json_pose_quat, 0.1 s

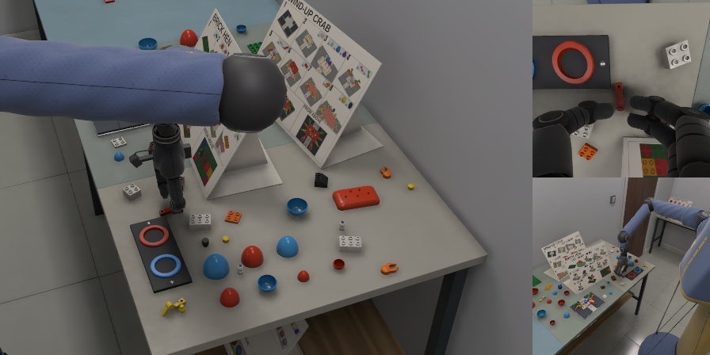R 596 -270 831, 0 0 -100, 49 87 0, 20, tips 0 -22 159, 15 21 160, -15 20 160. Base. Camera -178 -1279 1999, 55 51 -66, 69 -73 1
{"arm": {"position": [0.596, -0.270, 0.831], "rotation": [0.001, 0.253, 0.967, -0.001], "gripper": 0.020, "thumb": [0.000, -0.022, 0.159], "index": [0.015, 0.021, 0.160], "middle": [-0.015, 0.020, 0.160]}, "base": [0.000, 0.000, 0.000]}

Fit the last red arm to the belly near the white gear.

{"arm": {"position": [0.595, -0.270, 0.823], "rotation": [0.000, 0.258, 0.966, -0.001]}}
